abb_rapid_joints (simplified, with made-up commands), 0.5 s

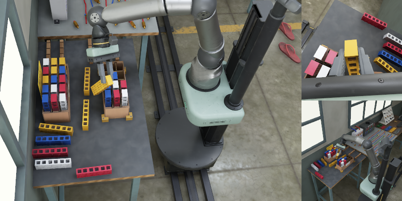R joints -39 19 -44 96 53 85 40, 504 174 1052, -8 65 -76, 86 44 28, 22. Torso joints 409. Base. Camera 562 994 2093, -16 -56 -81, -98 15 9
MoveAbsJ [-38.8,19.4,-44.5,96.3,53.4,85.3,39.7], v10, fine, tool0;
g_MoveTo 22.0;
Set_torso [408.9];
Set_base [0.0,0.0,0.0];

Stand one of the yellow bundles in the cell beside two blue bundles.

MoveAbsJ [-29.0,19.7,-45.4,97.1,62.1,96.7,47.5], v150, fine, tool0;
g_MoveTo 16.2;
Set_base [0.0,-0.2,0.0];
